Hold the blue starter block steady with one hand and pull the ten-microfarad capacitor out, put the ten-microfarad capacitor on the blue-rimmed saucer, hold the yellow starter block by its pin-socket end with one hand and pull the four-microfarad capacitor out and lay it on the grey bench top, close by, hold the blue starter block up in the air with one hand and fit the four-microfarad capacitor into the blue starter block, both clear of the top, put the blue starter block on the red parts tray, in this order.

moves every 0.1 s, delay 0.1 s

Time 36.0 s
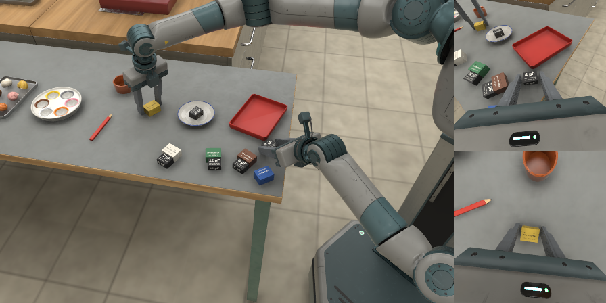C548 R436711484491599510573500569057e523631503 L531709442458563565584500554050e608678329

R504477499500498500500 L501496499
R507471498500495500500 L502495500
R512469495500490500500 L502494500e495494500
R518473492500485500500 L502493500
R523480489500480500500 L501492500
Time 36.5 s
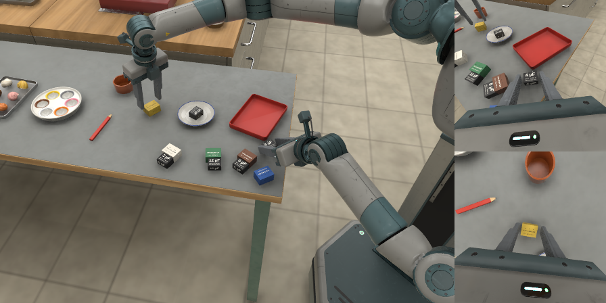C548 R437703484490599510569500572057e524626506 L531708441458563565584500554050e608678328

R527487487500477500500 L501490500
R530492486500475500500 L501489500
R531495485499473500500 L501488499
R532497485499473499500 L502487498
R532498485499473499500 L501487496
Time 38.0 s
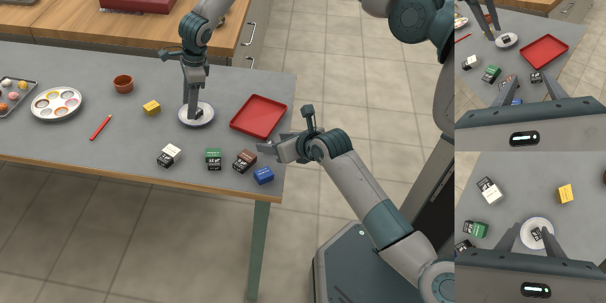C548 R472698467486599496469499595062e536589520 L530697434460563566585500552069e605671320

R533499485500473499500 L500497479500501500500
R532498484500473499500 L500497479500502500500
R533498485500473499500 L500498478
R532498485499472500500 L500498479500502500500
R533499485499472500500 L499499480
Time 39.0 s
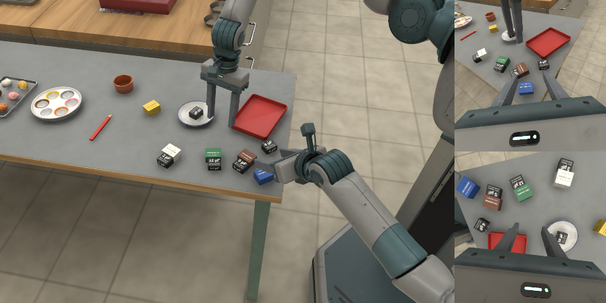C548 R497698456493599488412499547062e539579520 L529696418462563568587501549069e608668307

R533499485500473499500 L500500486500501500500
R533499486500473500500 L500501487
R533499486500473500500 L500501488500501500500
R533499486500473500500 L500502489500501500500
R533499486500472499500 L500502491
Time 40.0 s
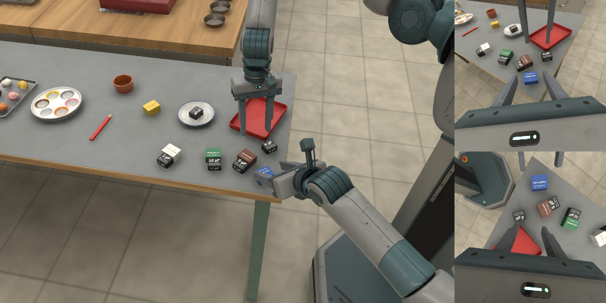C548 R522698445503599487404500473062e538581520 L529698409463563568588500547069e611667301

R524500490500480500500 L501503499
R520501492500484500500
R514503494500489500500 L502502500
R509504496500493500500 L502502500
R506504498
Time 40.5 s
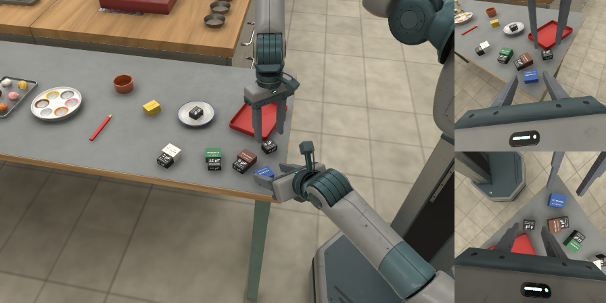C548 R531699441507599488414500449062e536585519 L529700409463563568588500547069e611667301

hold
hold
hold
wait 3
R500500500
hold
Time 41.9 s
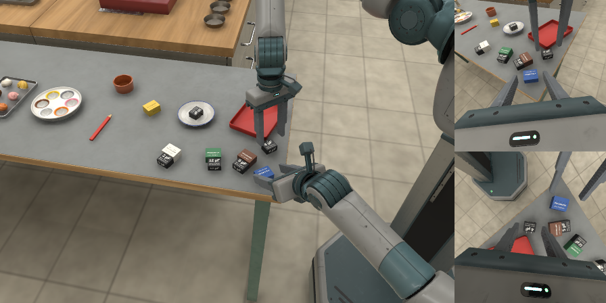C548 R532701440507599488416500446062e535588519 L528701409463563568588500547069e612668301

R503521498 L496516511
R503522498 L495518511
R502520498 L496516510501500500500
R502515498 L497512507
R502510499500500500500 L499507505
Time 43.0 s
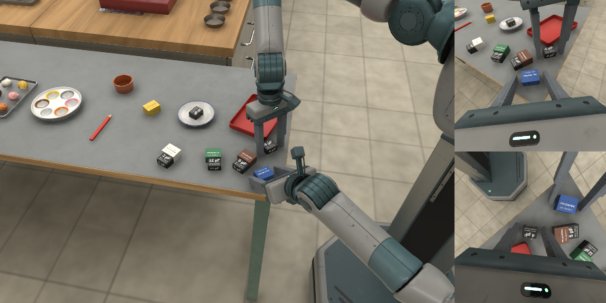C548 R533711439508599488416500446062e533599519 L526709414464563569589500546069e611671308

R501499500500500500460 L502499500500500500460
R501499500500500500490 L502499500500500500490
R501499500500500500490 L502499500500500500490
R501499500500500500490 L501499500500500500490
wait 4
R502494500 L501498499
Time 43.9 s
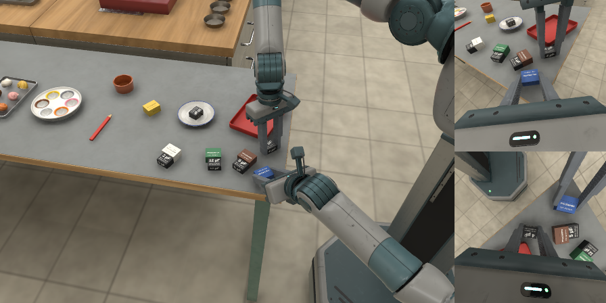C548 R532711439508599488416500446037e533599519 L526709414464563569589500546044e611671308

R502488500 L501497499
R501479499500501500500 L502496499
R500472499500503500500 L502495500
R498470498500508500500 L502493500
R495471497500513500500 L501492500
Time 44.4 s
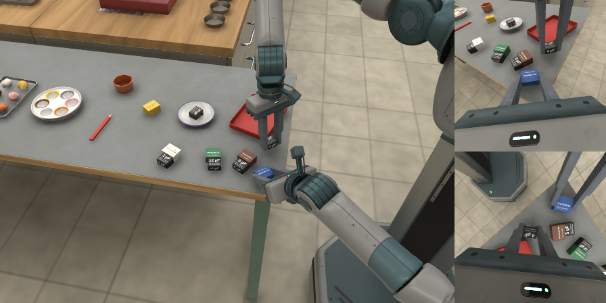C548 R532705439508599488415500448037e534594519 L526708414464563569589499546044e610671307

R493476496500518500500 L501490500
R491482496500522500500 L501489500500499501500
R490487496500524501500 L501488500
R489491495500525501500 L500488500500498500500
R489493495500525501500 L500487500500497500500
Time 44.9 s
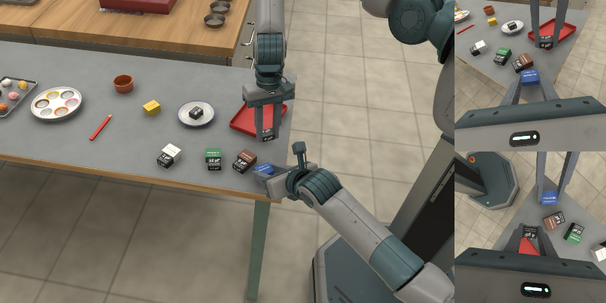C548 R529697438504599487404500473037e536587519 L526705414463563569588500547044e610670307

R489494495499526500500 L500486500500496500500
R489494495499526500500 L499486500500495500500
R489494496499526500500 L499486500500494500500
R489494496500526501500 L499487501500494500500
R489494496500526501500 L499487501500494501500
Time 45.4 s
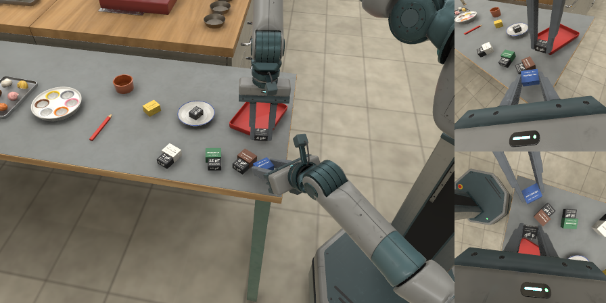C548 R524695436499599485400500509037e536588520 L525700414460563566585500552044e609669307

R489495496500526501500 L498487500500493501500
R489495495500526500500 L498487500500492500500
R489495496500525500500 L498488500500492500500
R489494496500525500500 L498488501500492500500
R489494496500526501500 L498488500500492500500
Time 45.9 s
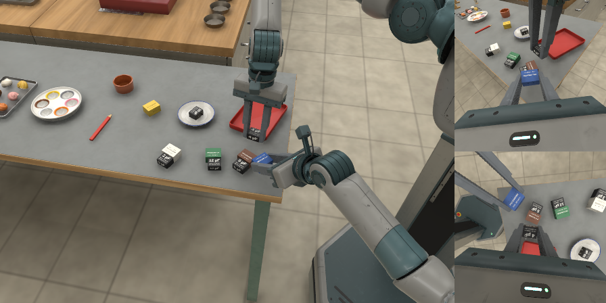C548 R519693434494599487410500543037e535592520 L524695414453563562580500561044e609670309

R489494496500526501500 L498488500500491500500e498502507
R490494496500526501500 L498488500500491501500e497502507
R490494496500526500500 L498488500500491501500e498502508
R489494496500526500500 L498488500500492501500
R489494497500526500500 L498488500500492500500
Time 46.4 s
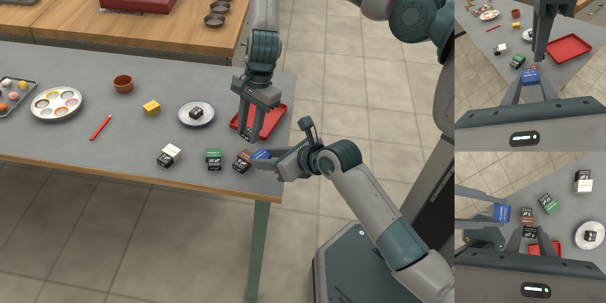C548 R514691433489599490431500573037e534597519 L522691414446563556572500570044e609671311

R489495496500526500500 L499489499500492500500
R490495497500526501500 L499489500500493500500
R490495496500525501500 L499490500500493500500
R490494496500525501500 L498491500500493500500
R490494496500526500500 L498491500500494500500
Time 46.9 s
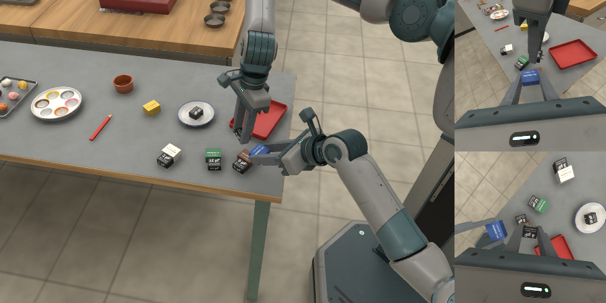C548 R509689431486599494461500592037e531604517 L521687414440563550564500577044e608672315

R490494497500526500500 L498491501500494500500
R490494497500526500500 L497492501500495501500
R490494497500526500500 L497492502500495501500
R490494497501526500500 L496493502500496501500
R490494497501526501500 L496494503500496500500
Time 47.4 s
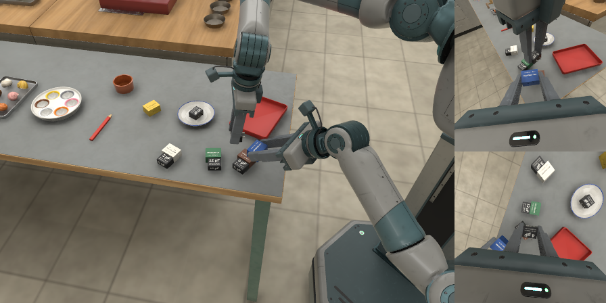C548 R505688430486599499497500600037e529613514 L520684414437563545558500581044e607673318

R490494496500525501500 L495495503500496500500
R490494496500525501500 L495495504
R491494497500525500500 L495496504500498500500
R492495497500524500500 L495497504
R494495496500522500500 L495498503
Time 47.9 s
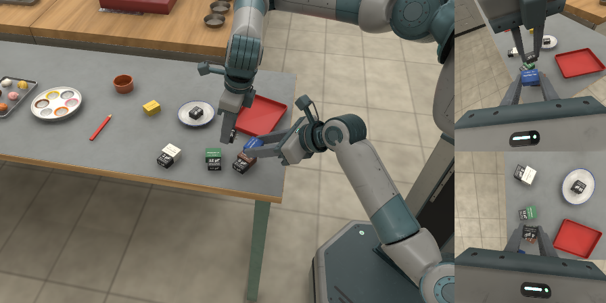C548 R500686428486599504532500595037e526622509 L517683416435563543555500584044e605672322

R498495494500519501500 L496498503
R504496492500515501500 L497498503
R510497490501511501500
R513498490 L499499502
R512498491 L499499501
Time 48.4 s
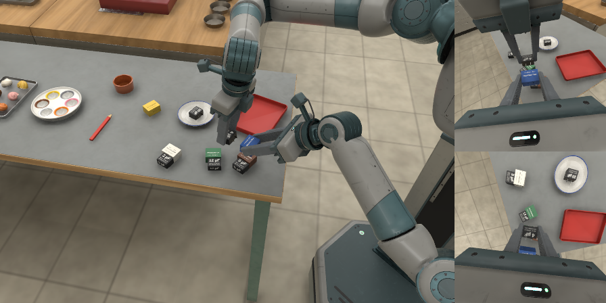C548 R500685426487599508553500585037e523629504 L515682417435563542555500584044e604671323

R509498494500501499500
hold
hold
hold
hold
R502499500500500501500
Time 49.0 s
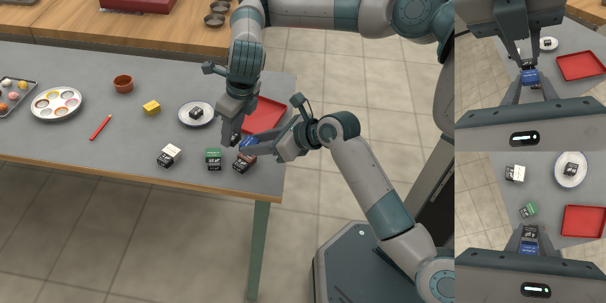C548 R503684424488599508554500584037e522632501 L515682417435563542554500584044e604671324

R502499500501500503500
R503499499503500505500e496501495
R503499499504500507500
R503498498505500508500e493503489
R504499498506500509500e491500486
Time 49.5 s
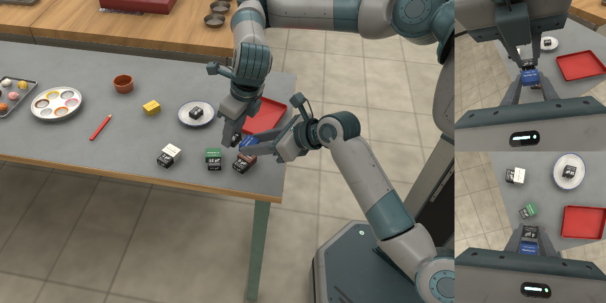C548 R503685424482598511554500584037e521632500 L515683417435563542554500584044e604671324

R504498498506500508500e491499488
R503498499504500507500e493497489
R503498499
R504499498501500502500e497498496
R505499498e497496497
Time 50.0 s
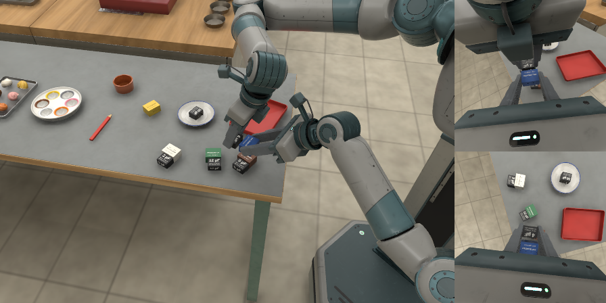C548 R504684423473595516554501584037e518632496 L515683417435563542555500584044e604671324

R505499497e496493496
R506499497e497494498
R506499497e498496498
Re499498499
R505499498
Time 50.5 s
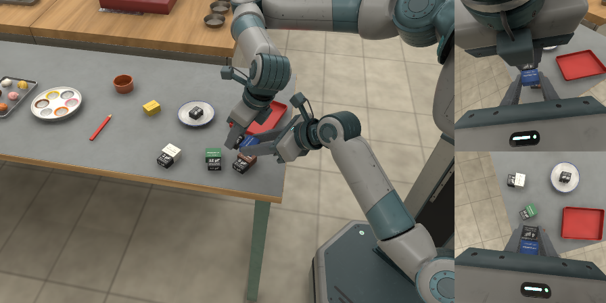C548 R505684423472595517554500584037e517630495 L515683417435563542555500584044e604671324

hold
hold
R505498497 L498499502
R506497496499499499500 L497500503501501501500
R507497495499498498500 L496500503
R508497495 L495501504501502502500
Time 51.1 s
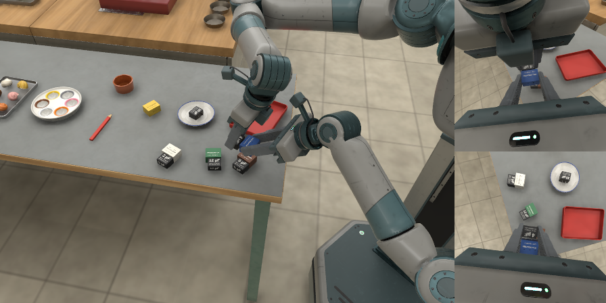C548 R505684422472594518554501584037e517630494 L515683417435563542555500584044e604671324

R509497494498498497500 L495501504
R510497494 L494501505501501502500
R511497494498500497500e498496499 L494501505501499502500
R511497494498502497500e497495498 L494501506501497502500
R511498494e497494498
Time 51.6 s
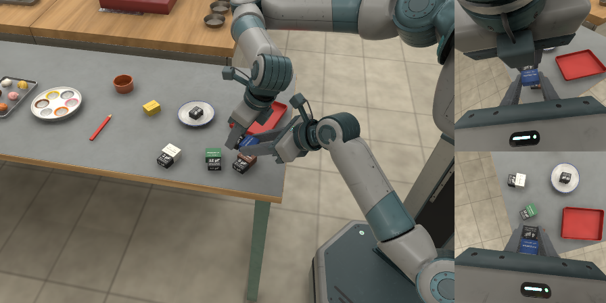C548 R505684422472594518554500584037e517630494 L515683417435563543556500583044e604671323

R511497494e498495500 L494501505501497501500
Re499496501 L495501505501499501500
R509497494 L494501504501500501500
R509497494498499497500
L494501504501501501500
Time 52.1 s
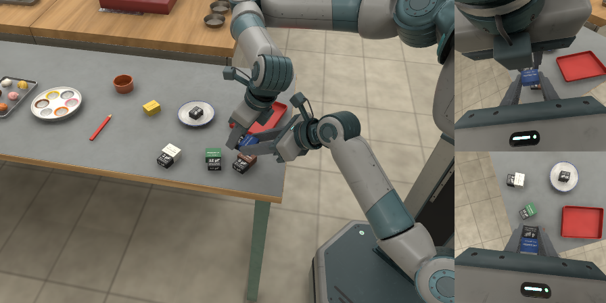C548 R506684422472594518555500583037e516628494 L514683418434562542554500584044e604672324

R508497495 L496501503
R506498496498499498500 L498500502500500500500
R504498497499499499500 L500499501
R502498499 L501499500499500499500
R501498500500499500500 L503498500
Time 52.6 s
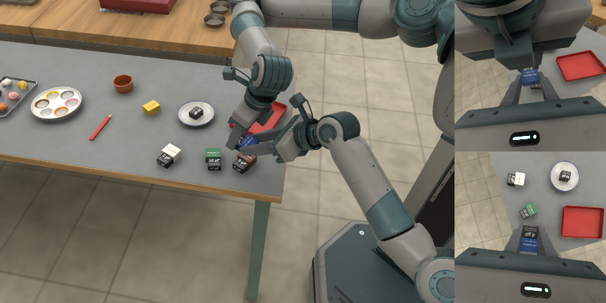C548 R506684422472594518555500584037e516628494 L514683417435563542554500584044e604671324

R500499501 L503498499
R499499502501500501500 L504499499
hold
hold
L504499499499501499500
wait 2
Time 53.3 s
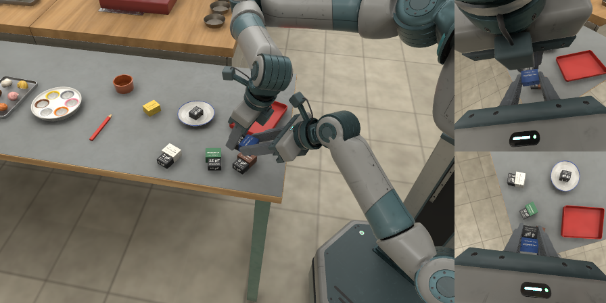C548 R506684422473595517554500584037e516628494 L514683417435563542554500584044e604671324

hold
R500499501 L502498500
R501499500 L501498500500500500513
R502499500
hold
hold
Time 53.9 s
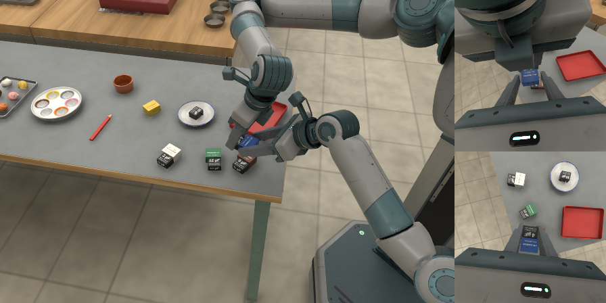C548 R506684422472594518554500584037e516628494 L514682417435564542554500584057e603671324

L502499500
L504496499
L507492496
L513484492
L518476488
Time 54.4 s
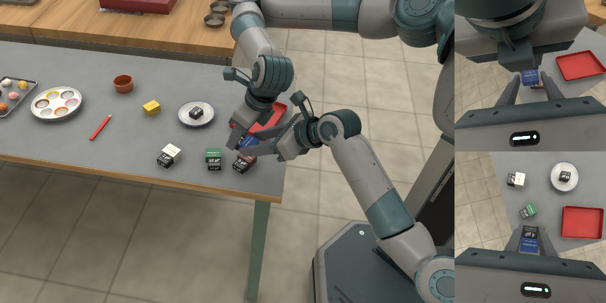C548 R506685422472594518554500584037e516628493 L515681417435564542554500584057e603671324

R501499504500499501500 L522468486
R500501510500497501500 L523464485
R499504522500494501500 L521465487
R498507535500492500500 L517469490
R497510549500489500500 L513477493
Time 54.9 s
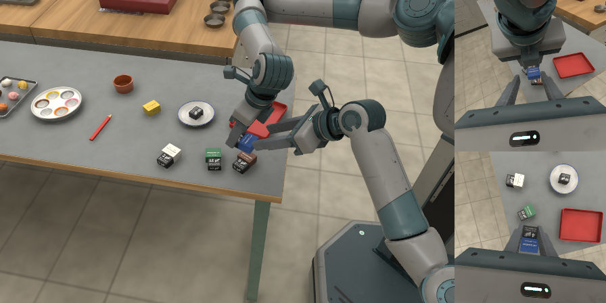C548 R505686426471594517551500586037e518626497 L523669412435563542554500584057e603668319

R497512559501486500500 L509484496
R499514566501485501500 L505490497
R502514569501484501500
R508514568500484501500e553421540
R516513565500484500500
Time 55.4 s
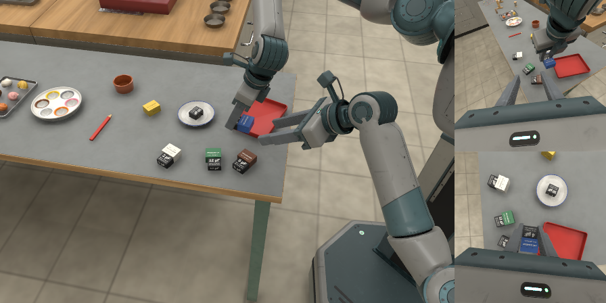C548 R504692450467594512534499594037e533603519 L526664410435564542554500584057e601665317

R527512557500485500500
R535513548500488500500
R537519536500490500500
R534525527500493500500
R525530517
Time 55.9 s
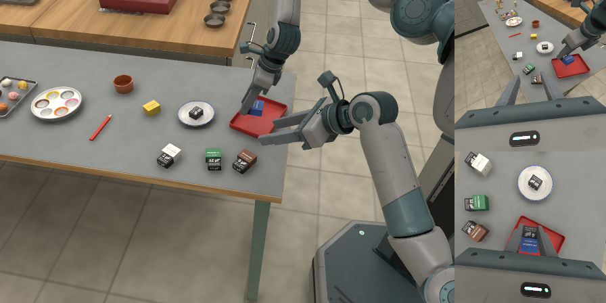C548 R514699471465593506516500599037e550579528 L526664410435564542554500584057e601665317

R515530510501498500500
R508525505
R504518502 L502499500
R503510501
hold
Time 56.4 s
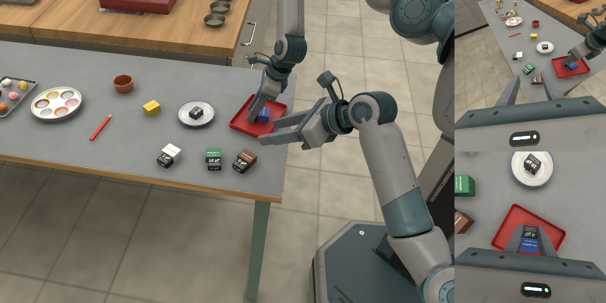C548 R518709475464593506513499599037e549583528 L525664410435564542554500584057e601665317

hold
R501500500500500500500
hold
hold
R501499500
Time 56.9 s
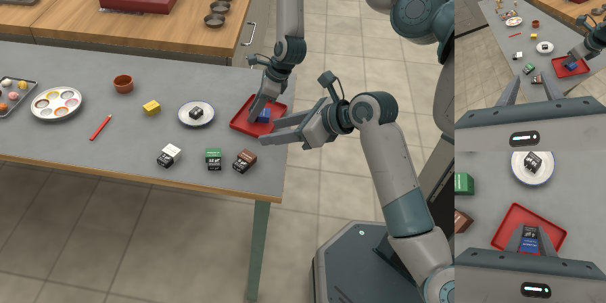C548 R519710475465594505513499599037e548584528 L526664410435564542554500584057e601665317

hold
hold
R501499500500500500500
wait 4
R501499500500500500513
hold
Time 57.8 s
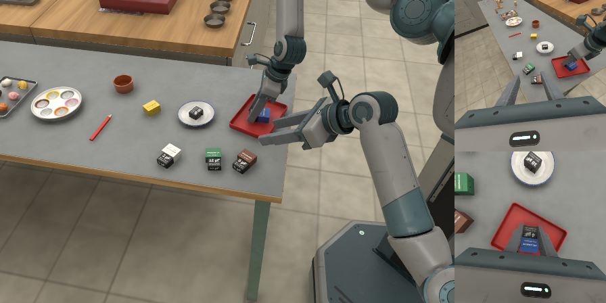C548 R519710475465594505513499599037e548584528 L526664410435564542554500584057e601665317

hold
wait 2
R502496500500500501500
R502493500
R502485498
R500476495
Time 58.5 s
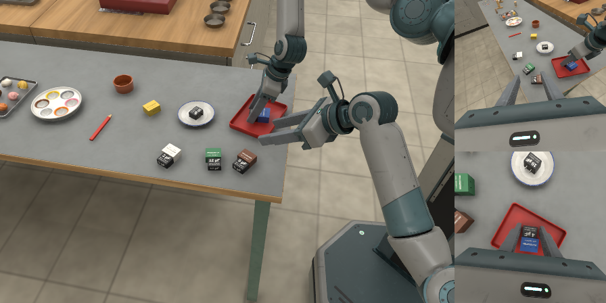C548 R519709475465594505513500599050e549583528 L526664410435564542554500584057e601665317

R493468488
R484463479
R475462470
R469465462
R466470461
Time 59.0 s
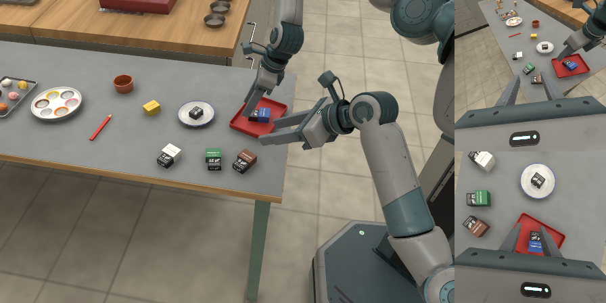C548 R513696468465593505513499599050e551579529 L526664410435564542554500584057e601665317

R467475462
R471480468
R476484473
R482488480
R488491485
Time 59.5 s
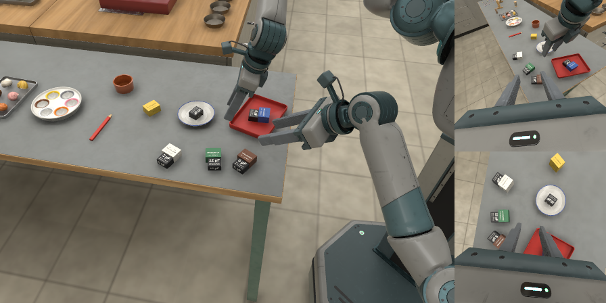C548 R501688454465594505513499599050e543588526 L526664410435564542554500584057e601665317

R493494491
hold
hold
R501499499
hold
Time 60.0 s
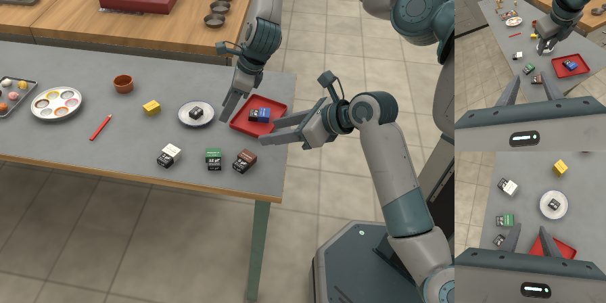C548 R498686451465593505513500599050e541591524 L526664410435564542554500584057e601665317

hold
hold
hold
hold
hold
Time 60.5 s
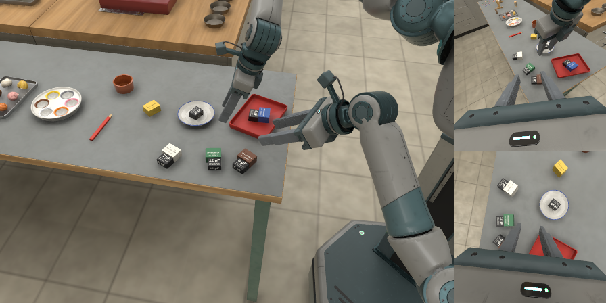C548 R498686451465593505513500599050e540592524 L526664410435564542554500584057e601665317

done
